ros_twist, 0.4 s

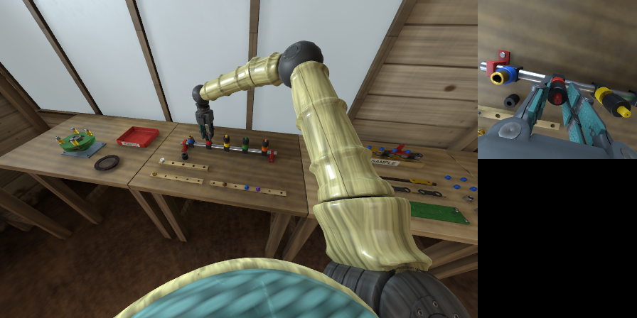R 922 -165 115, 0 0 -100, -60 -80 0, 30. Head -22 43. Camera 127 -32 665, 67 -28 -69, -38 -93 0

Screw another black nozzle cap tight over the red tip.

twist: {linear: {x: 0.000, y: 0.001, z: 0.000}, angular: {x: 0.00, y: 0.01, z: -0.63}}
gripper: {position: 0.024}
head: {pan: 0.00, tilt: 0.00}
